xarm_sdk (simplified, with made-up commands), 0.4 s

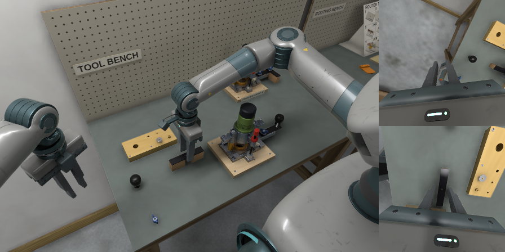R 526 46 57, 0 0 -100, 100 0 0, 41. L 487 406 170, 0 0 -100, 49 -87 0, 26. Base. Camera 38 309 761, 61 -34 -71, -49 -87 0
right.set_servo_cartesian([526.1, 46.3, 57.0, -179.8, -0.1, 89.9])
right.set_gripper_position(271)
left.set_servo_cartesian([487.4, 406.0, 170.1, -180.0, 0.2, 29.4])
left.set_gripper_position(170)
base.move(0.0, 0.0, 0.0)

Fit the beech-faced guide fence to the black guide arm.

right.set_servo_cartesian([525.6, 45.7, 50.0, -179.9, -0.1, 89.8])
left.set_servo_cartesian([487.2, 406.0, 170.2, -180.0, 0.2, 29.4])
base.move(0.0, -0.1, 0.0)
